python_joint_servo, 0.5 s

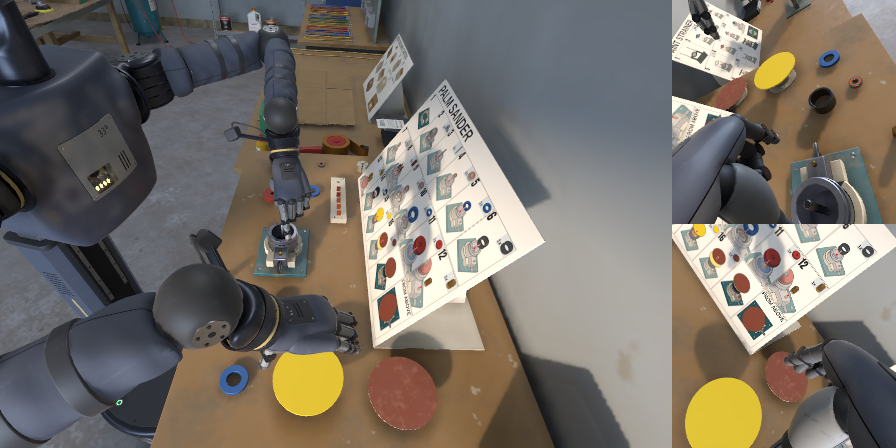R joints 96 59 -87 103 -90 60 -172, 564 -218 196, 0 0 -100, 79 61 0, 96, tips 15 -12 123, 21 106 124, 4 106 125, -13 107 122, -28 104 102. L joints 98 53 -102 125 86 -46 16, 428 86 127, -6 -4 -100, -50 86 0, 72, tips 15 12 123, 15 -106 124, 6 -43 74, -10 -40 66, -22 -39 59. Torso joints 681. Base. Camera 624 -430 656, -10 70 -70, 98 20 6
right.servo_j([1.669, 1.024, -1.514, 1.799, -1.575, 1.052, -3.005])
right.gripper.move(0.096)
right.move_thumb(0.015, -0.012, 0.123)
right.move_index(0.021, 0.106, 0.124)
right.move_middle(0.004, 0.106, 0.125)
right.move_ring(-0.013, 0.107, 0.122)
right.move_little(-0.028, 0.104, 0.102)
left.servo_j([1.718, 0.925, -1.779, 2.185, 1.493, -0.799, 0.271])
left.gripper.move(0.072)
left.move_thumb(0.015, 0.012, 0.123)
left.move_index(0.015, -0.106, 0.124)
left.move_middle(0.006, -0.043, 0.074)
left.move_ring(-0.010, -0.040, 0.066)
left.move_little(-0.022, -0.039, 0.059)
torso.move(0.681)
base.move(0.000, 0.000, 0.000)

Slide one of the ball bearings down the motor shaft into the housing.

right.servo_j([1.666, 1.024, -1.516, 1.801, -1.578, 1.049, -3.003])
left.servo_j([1.738, 1.133, -1.765, 2.194, 1.653, -0.848, 0.007])
left.gripper.move(0.037)
left.move_thumb(0.016, -0.015, 0.108)
left.move_index(0.015, -0.084, 0.117)
left.move_little(-0.021, -0.039, 0.060)
torso.move(0.682)
